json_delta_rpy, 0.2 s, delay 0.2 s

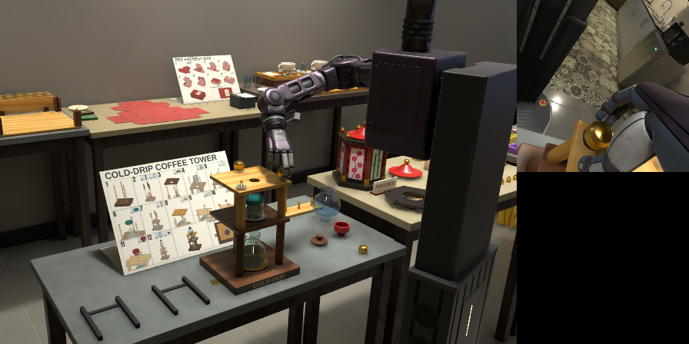R 367 39 302, -1 0 -100, -82 57 1, 44, tips 13 11 104, 20 68 105, 5 68 105, -8 34 56, -17 32 50. Base. Camera -463 1128 777, 61 -72 -33, -76 -65 3

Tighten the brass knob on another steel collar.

{"arm": {"position": {"x": -1.9, "y": 1.0, "z": 0.6}, "rotation": {"roll": -0.1, "pitch": -0.5, "yaw": 0.0}, "grip": 0.44, "thumb": {"thumb_x": 0.0, "thumb_y": 4.4, "thumb_z": 0.0}, "index": {"index_x": 0.0, "index_y": -5.6, "index_z": 0.0}, "middle": {"middle_x": 0.0, "middle_y": -4.2, "middle_z": -0.3}}}
